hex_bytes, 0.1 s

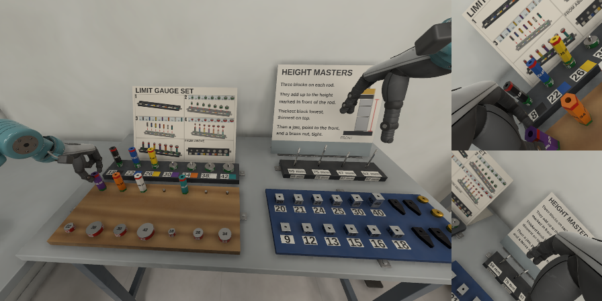R 273 160 319, 0 100 0, -5 0 100, 96, tips 15 -12 123, 21 106 124, 4 106 125. L -413 392 414, 0 100 0, -5 0 -100, 14, tips 15 -26 125, 16 -67 126, 7 -43 74. Base. Camera 463, 0 59 81, 100 0 0

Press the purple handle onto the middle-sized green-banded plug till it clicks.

800800800800800800000800800800800800800800800800804801818800800800EEE7FA7F4800800815800800800800800800800
